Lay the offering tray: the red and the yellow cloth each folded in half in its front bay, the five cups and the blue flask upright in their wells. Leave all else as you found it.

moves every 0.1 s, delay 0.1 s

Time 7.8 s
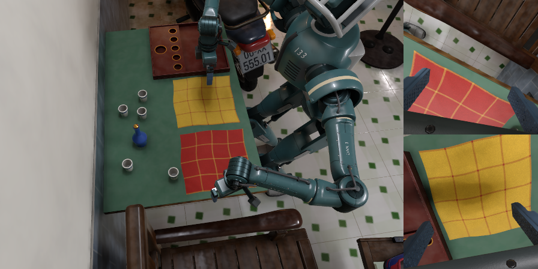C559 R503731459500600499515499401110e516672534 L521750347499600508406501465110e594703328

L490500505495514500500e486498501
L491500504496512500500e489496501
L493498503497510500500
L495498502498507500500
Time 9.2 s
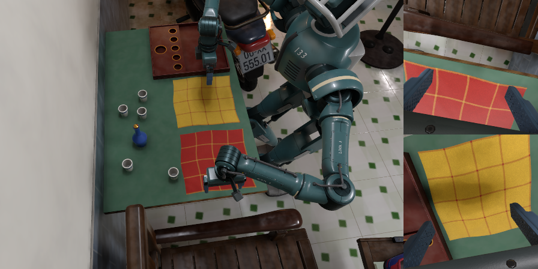C559 R503731458500600499512499401097e515672533 L516750349500600500401500487092e588702329

R501506484500515500460 L500500500500500500460
R502507481500517500460 L500500500500500500460
R502508481500518500462 L500500500500500500466
R501507481500518500500
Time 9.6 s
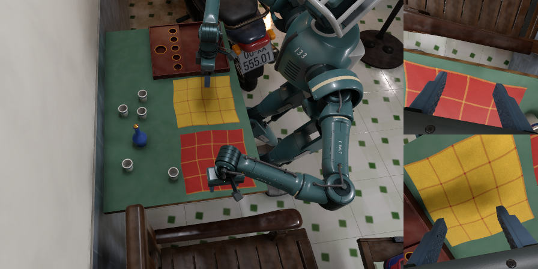C559 R504734452500600500489500401061e514672525 L516750349500600500401500487056e588702329

R502507481500518501500
R502508481500518501500
R501508481500518500500e501498480
R502508480499518500500
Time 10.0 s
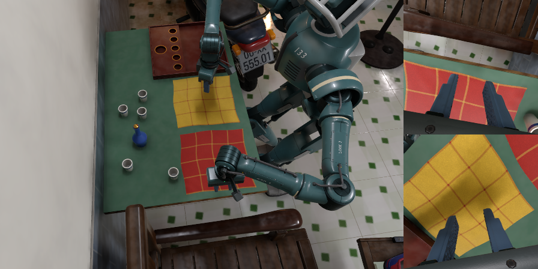C559 R505737443500600500463500407036e514672516 L516750349500600500401500487036e588703329

R502507480499519500500
R502507481500518500500 L500500501
R502507481500518500500
R502507481500518501500
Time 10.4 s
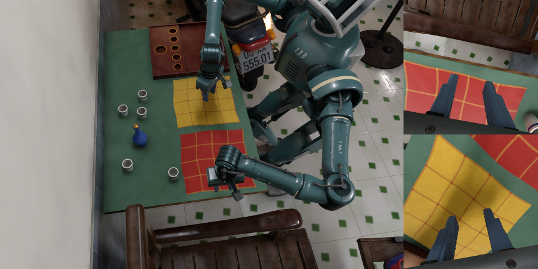C559 R506740435500600500439500421036e514672508 L516750349500600500401500487036e588703329

R501508481500518501500
R501508480500518500500
R502507480499518500500
R502507481499518500500
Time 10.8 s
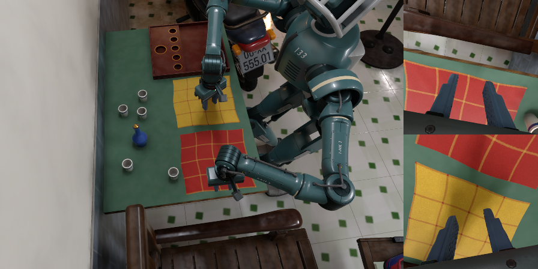C559 R506744426500600500420500440036e516674499 L516750349500600500401500487036e588703329

R502507481500518500500
R502507481500518500500
R502508481500518501500
R501508481500517501500
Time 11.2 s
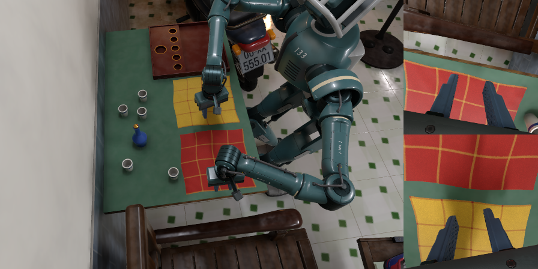C559 R507747418500600500407500464036e518676490 L516750349500600500401500487036e588703329

R501506483500515500500
R501505486499513500500
R501503492499509500500
R500501496500504500500
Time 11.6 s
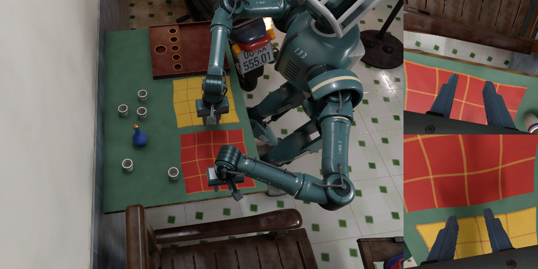C559 R508749412500600500401500484036e520678485 L516750349500600500401500487036e588703329

hold
hold
hold
R500502500 L500501501
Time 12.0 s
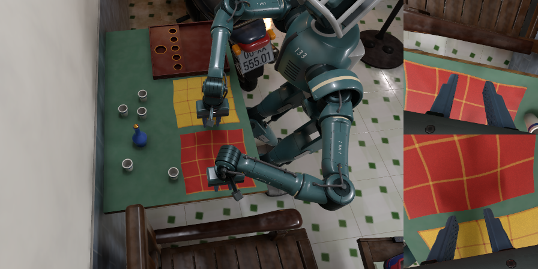C559 R508750411500600500401500487036e520679483 L516750349500600500401500487036e588703329

R500504500 L500504502
R501510499 L500511505
R502517499500501500500 L499517508
R502523499e500508495 L499523510500501500500
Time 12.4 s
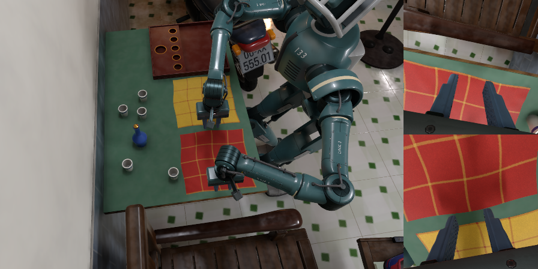C559 R508754411500600500401500488036e520681483 L516754351500600500401500487036e587704329

R503526498 L499526512
R503524498500501501500 L499525512500501500500
R502520498 L499521510
R501513499 L499513506
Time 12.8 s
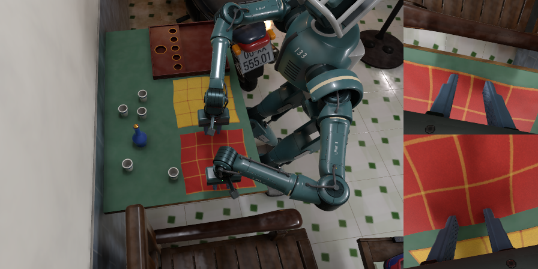C559 R509764410500600500401500489036e520685481 L516764356500600500401500488036e586706329

R500506499 L499506503
R500502500
hold
hold
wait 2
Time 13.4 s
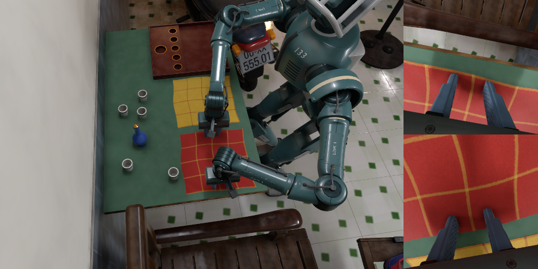C559 R509766410500600500401500489036e520686480 L515766357500600500401500488036e585707329

R500501500 L500501500
R500503500 L500503500
R500504500 L500504500
L500504500
hold
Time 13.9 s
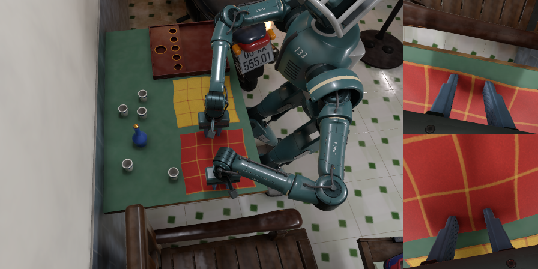C559 R509766410500600500401500489036e520686480 L515766357500600500401500488036e585707329

hold
R500504500500500500500
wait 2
R500503500500500500490 L500504500500501499490
R500503500500500500490 L500504500500501499490
R499503500500500501490 L500504500500500500490
R499503500500500501490 L501504500500500499490
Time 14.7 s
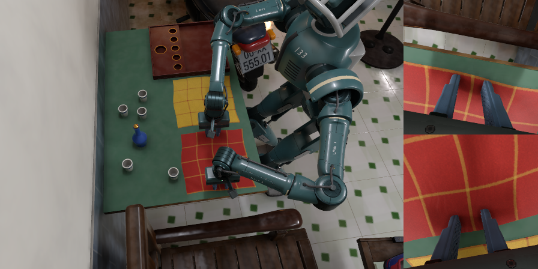C559 R510766410500600500401500489025e520686480 L515766357500600500401500489026e585707330

R499503500500500500490 L501504500500500499490
R498503500500500500491 L500503499500500499491
R498503500500500501492 L501504499500500500492
hold
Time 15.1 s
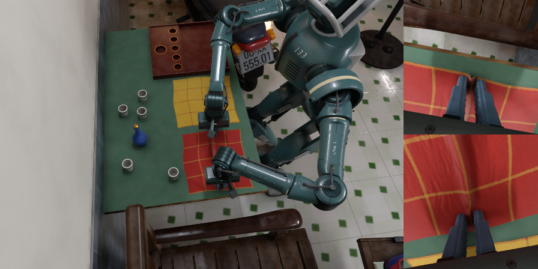C559 R509766410500600499401500489006e520686480 L515766357500600500401500489008e585707330

R500504501501500500495 L501503500500500499495
hold
R499503501 L500504499
hold
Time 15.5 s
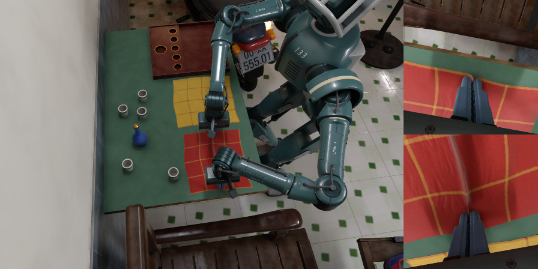C559 R510766410500600500401500489002e520686480 L515766357500600500401500489002e585707330

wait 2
R499501501 L500501499
R499497501 L500497499
R500484500 L500484500
R500470500 L501470500
R500459500 L501459500
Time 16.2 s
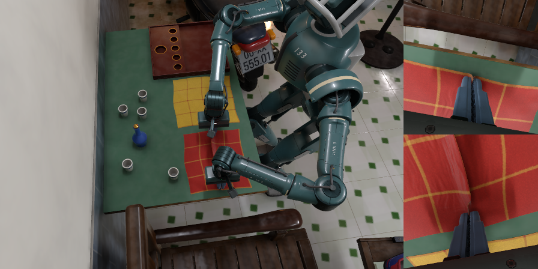C559 R509763410500600500401500489002e520685481 L515764357500600500401500489002e585706329

R500454500 L500454501
R500452501 L500451502
R499454504 L499453505500500500500
R496458513 L496457514500500501500
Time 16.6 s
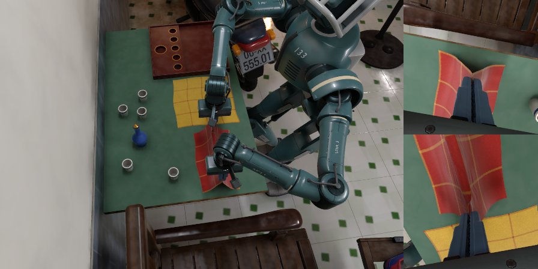C559 R509744410500600500401500489002e522676483 L515745357500600500401500489002e584703330

R493463524499500501500 L493463525
R490473536499500502500 L490473537499500502500e473489510
R488483545500499502500 L488483545499500503500e471485512
R486492550500499502500 L486492549500500503500e470486514
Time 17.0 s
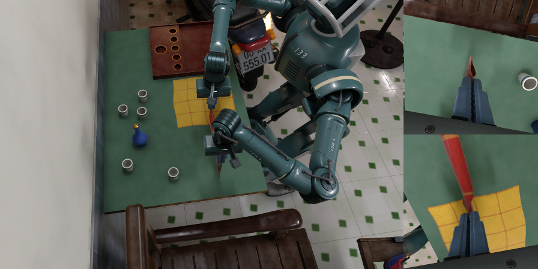C559 R506728422497600499401497489002e520665499 L512728370498600499401498489002e572697334

R485497552500500503500e496488550 L485497551500499503500
R485500552500500503500e499491549 L485500553500499503500e466490520
R486500552500499503500 L486501553500500503500e468486522
R486501553 L486500553500500503500
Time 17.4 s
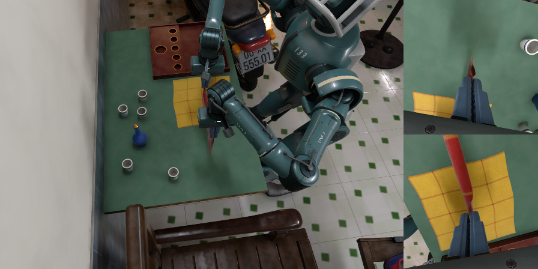C559 R500726444493600498401493488002e519661521 L506726392494600498401494488002e557691342

R486500553500500502500 L485500552500499503500
R485500552501500503500 L485501552500499504500
R485500552501500503500 L486501553500500504500
R486501552500499503500e514505544 L486500552500500503500
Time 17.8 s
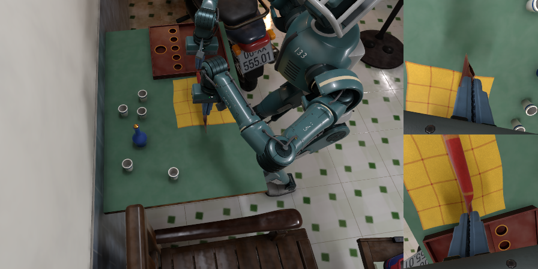C559 R493726467489599498401489487002e522663542 L500727415489599498401489487002e543689356

R486501553500499503500e517506544 L485500552500500503500
R485500553500500503500e518509542 L485500552500500503500
R485500552500500502500e518512539 L486500552500500504500
R485500552500500503500e520513537 L486500553500499504500
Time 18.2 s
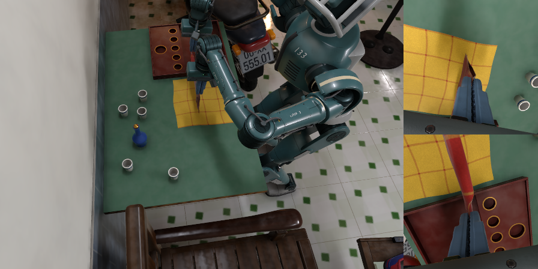C559 R487726490485599497402484487002e530667560 L494727438485599497402485487002e532687375

R486500552500499503500e522514535 L486500552500499503500
R486500552500499503500e522516532 L486500552500500503500
R485501552500500503500e522516528 L486500552500500503500
R485502552500500503500e521516525 L486502552500500504500
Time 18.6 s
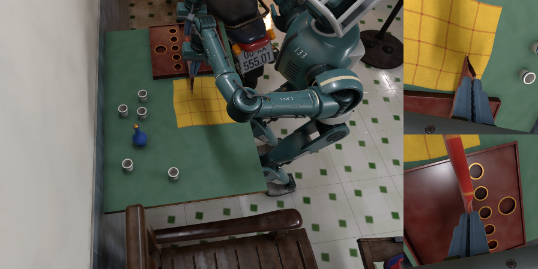C559 R481726512480598497403480486002e540673574 L488727460481598497403481486002e527685397

R486503551500500503500e520516522 L486503551500500504500
R488505545500500502500 L488504545500500503500
R490505537500500502500 L490505537500500502500
R493504523 L493504523500500502500
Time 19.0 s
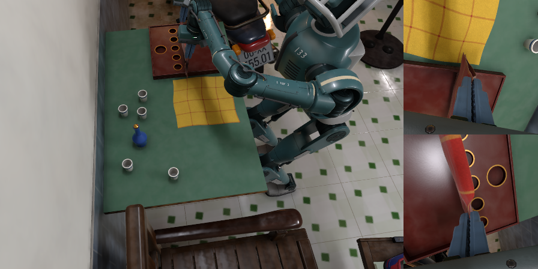C559 R475728533477597496404477486002e547680582 L483728481477597496404477486002e527685418

R496502511500500501500 L496503510
L498501502
hold
hold
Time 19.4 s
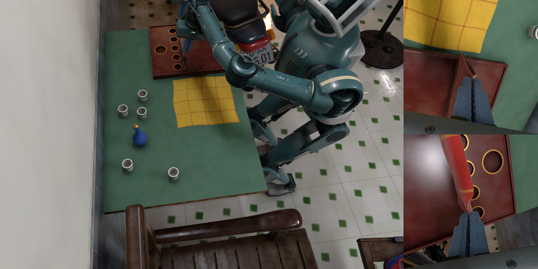C559 R473729537476597496404475486002e548681583 L481729485476597496404475486002e528686421

hold
hold
hold
R501500500
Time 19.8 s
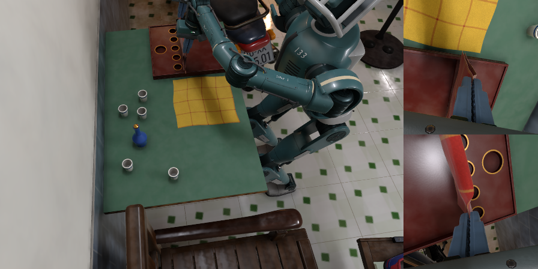C559 R473729537476597496404475486002e548681583 L481729485476597496404475486002e528686421

hold
hold
hold
B499499500
B500494500
